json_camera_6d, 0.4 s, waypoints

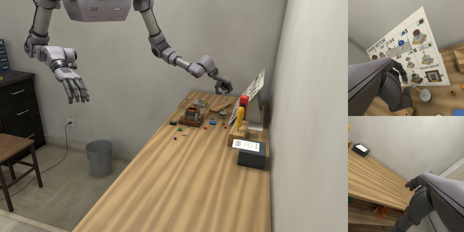R -381 -63 1015, 15 98 11, 74 -4 -67, 96, tips 15 -12 123, 26 105 124, 5 106 125, -16 106 122, -40 102 103. L 294 -128 1525, 5 90 43, -98 14 -17, 7, tips 16 -30 107, 22 -60 107, 5 -43 73, -11 -40 65, -27 -38 59. Base. Camera 658, 3 -91 -41
{"right": {"position": [-0.381, -0.063, 1.015], "rotation": [0.656, -0.182, 0.732, 0.739, -0.042, -0.673], "gripper": 0.096, "thumb": [0.015, -0.012, 0.123], "index": [0.026, 0.105, 0.124], "middle": [0.005, 0.106, 0.125], "ring": [-0.016, 0.106, 0.122], "little": [-0.040, 0.102, 0.103]}, "left": {"position": [0.294, -0.128, 1.525], "rotation": [0.209, 0.409, -0.888, -0.976, 0.137, -0.167], "gripper": 0.007, "thumb": [0.016, -0.030, 0.107], "index": [0.022, -0.060, 0.107], "middle": [0.005, -0.043, 0.073], "ring": [-0.011, -0.040, 0.065], "little": [-0.027, -0.038, 0.059]}, "base": [0.000, 0.000, 0.000]}

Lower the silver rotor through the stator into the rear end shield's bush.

{"right": {"position": [-0.381, -0.063, 1.015], "rotation": [0.656, -0.182, 0.732, 0.739, -0.042, -0.673], "gripper": 0.096, "thumb": [0.015, -0.012, 0.123], "index": [0.026, 0.105, 0.124], "middle": [0.005, 0.106, 0.125], "ring": [-0.016, 0.106, 0.122], "little": [-0.040, 0.102, 0.103]}, "left": {"position": [0.304, -0.068, 1.550], "rotation": [0.208, 0.405, -0.890, -0.976, 0.143, -0.163], "gripper": 0.011, "thumb": [0.015, -0.028, 0.108], "index": [0.022, -0.065, 0.109], "middle": [0.005, -0.043, 0.075], "ring": [-0.011, -0.039, 0.066], "little": [-0.027, -0.038, 0.060]}, "base": [0.000, 0.000, 0.000]}
